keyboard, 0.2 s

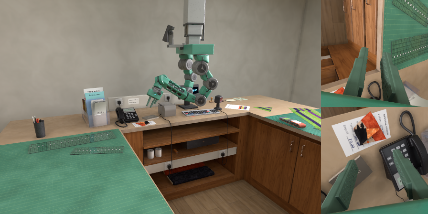R -84 478 1999, -45 87 -20, -80 -49 -34, 60. L -98 440 1658, -40 84 -36, -88 -47 -11, 22. Base. Camera 688, 0 26 97, 100 0 0

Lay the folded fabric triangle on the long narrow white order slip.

esc
